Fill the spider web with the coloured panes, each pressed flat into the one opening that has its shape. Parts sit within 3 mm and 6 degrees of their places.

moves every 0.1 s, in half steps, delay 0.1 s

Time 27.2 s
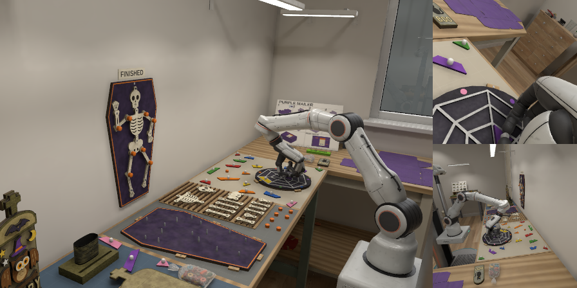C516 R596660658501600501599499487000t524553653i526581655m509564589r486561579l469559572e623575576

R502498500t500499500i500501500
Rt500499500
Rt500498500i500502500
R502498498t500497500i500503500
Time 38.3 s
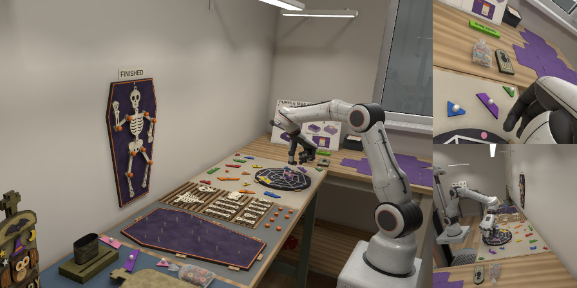C516 R611650678499600499586501550007t524546655i525588657m509562605r486559592l469557583e636563568

R613506556502546498500r500499502
R609514553502546498500
R597520548502542498500
R569518534500530498500
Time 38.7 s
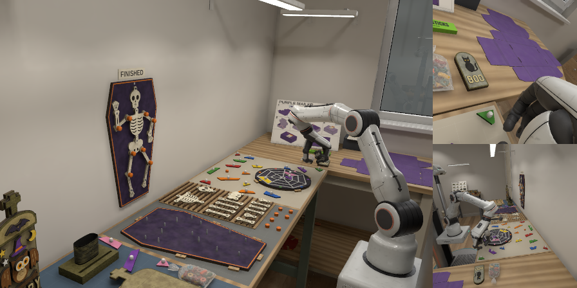C516 R635652691499600500598501518007t524546655i525588657m509562605r486557594l470556584e639571581

R542512520500516498500
R521504508502508498500
hold
hold
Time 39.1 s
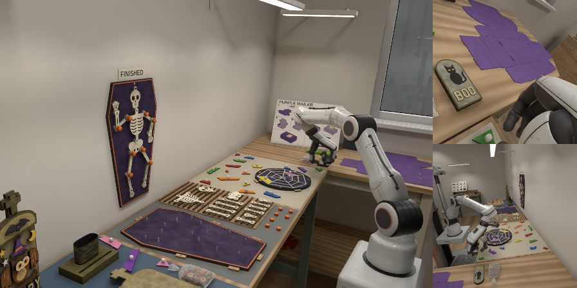C516 R643654695500600500600500506007t524546655i525588657m509562605r486557594l470556584e641578589

hold
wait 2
R500496496
hold
hold
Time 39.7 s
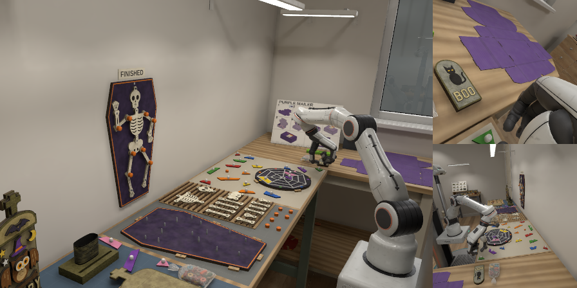C516 R643654695500600501600500506007t524546655i525588657m509562605r486557594l470556584e641578589

hold
R500506504500498500500
R499516510
R499522516500498498500
R500520520500498498500t500501500i500498500
